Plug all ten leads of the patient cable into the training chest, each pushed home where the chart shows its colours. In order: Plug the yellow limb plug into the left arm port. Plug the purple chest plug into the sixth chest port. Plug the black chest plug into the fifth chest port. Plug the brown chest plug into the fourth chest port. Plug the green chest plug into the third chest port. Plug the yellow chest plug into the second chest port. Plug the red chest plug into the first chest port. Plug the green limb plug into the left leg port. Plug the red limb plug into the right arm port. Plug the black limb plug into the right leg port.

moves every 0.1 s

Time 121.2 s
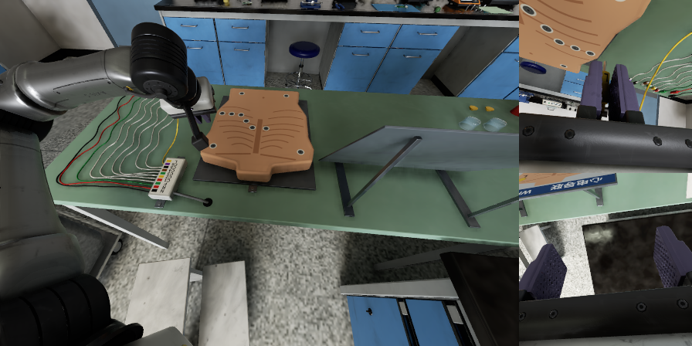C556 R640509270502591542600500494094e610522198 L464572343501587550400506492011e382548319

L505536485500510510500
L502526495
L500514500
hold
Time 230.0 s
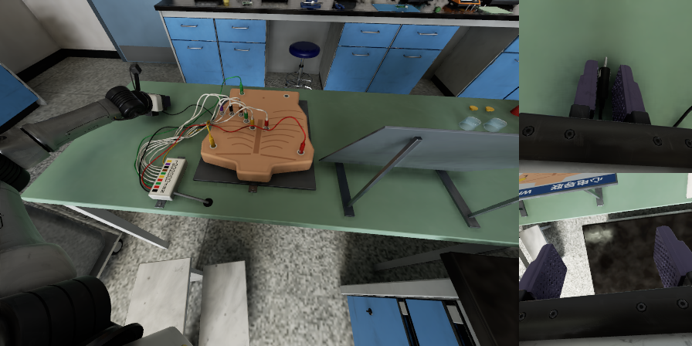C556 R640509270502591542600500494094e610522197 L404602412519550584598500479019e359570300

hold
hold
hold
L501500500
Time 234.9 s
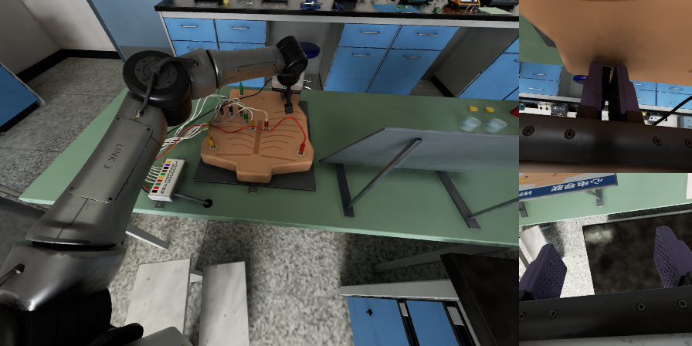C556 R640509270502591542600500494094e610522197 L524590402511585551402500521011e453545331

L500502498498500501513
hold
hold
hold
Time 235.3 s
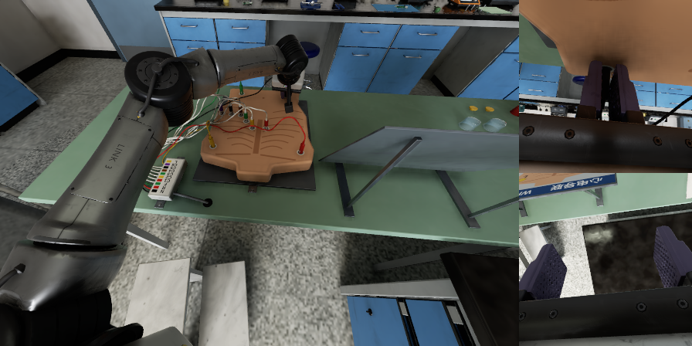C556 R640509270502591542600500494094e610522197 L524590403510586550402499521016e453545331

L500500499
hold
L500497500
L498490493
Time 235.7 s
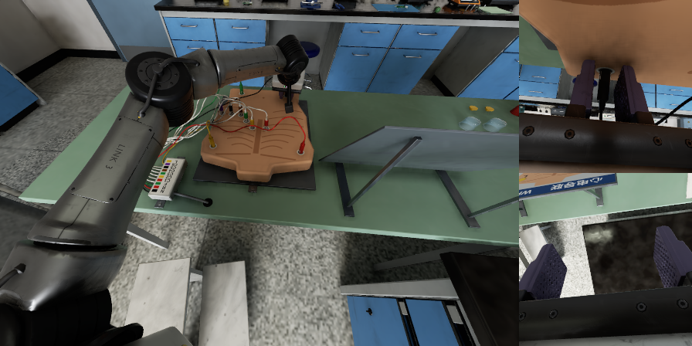C556 R640509270502591542600500494094e610522197 L524590402510586549402499521024e453545331

L496480485
L495468479
L494459476500500500516
L491451471e478466490
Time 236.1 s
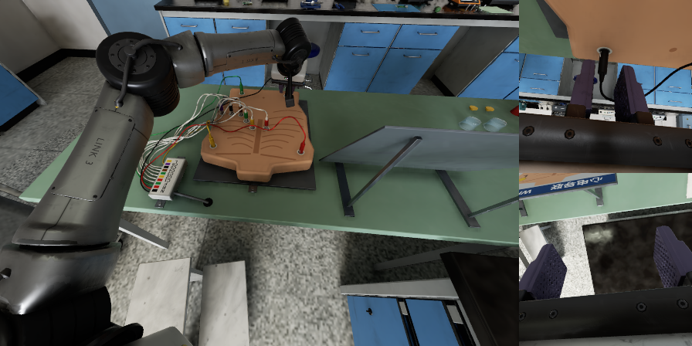C556 R640509270502591542600500494094e610522197 L522578395510586550402499521024e447537329

L486449467
L483455464
L481465466
L484475473
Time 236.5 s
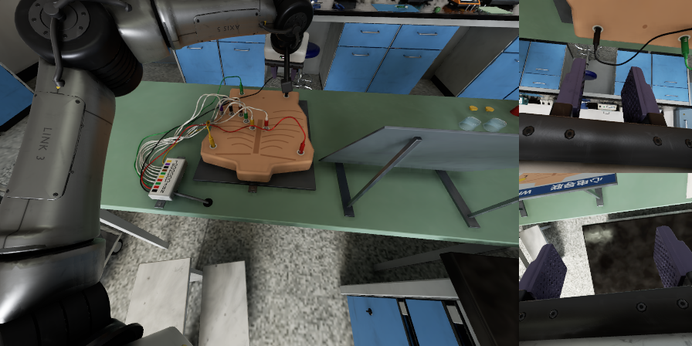C556 R640509270502591542600500494094e610522197 L515560381510586550402499521040e436525325

L489483481
L495491490
L498497496
hold
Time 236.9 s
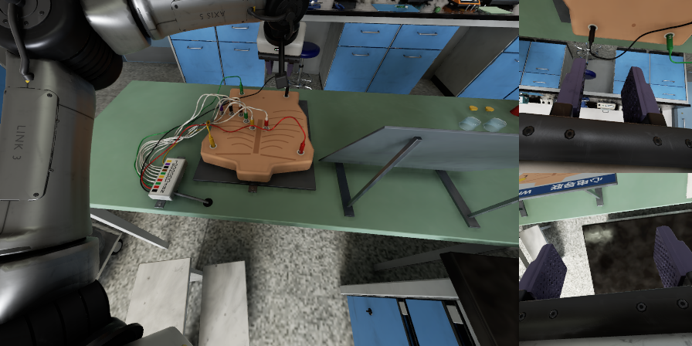C556 R640509270502591542600500494094e610522197 L512555376510586550402499521040e431522324

hold
hold
hold
hold
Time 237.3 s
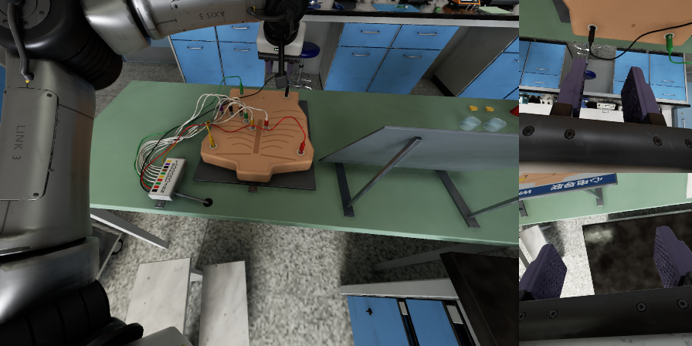C556 R640509270502591542600500494094e610522197 L512555376510586549402499521040e432522324

hold
hold
hold
hold
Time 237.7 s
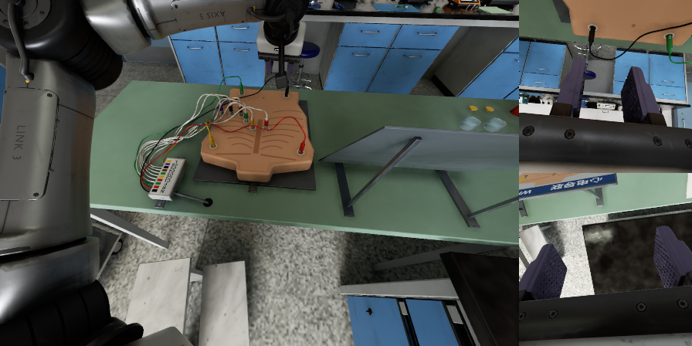C556 R640509270502591542600500494094e610522197 L512555376510586549402499521040e432522324

done
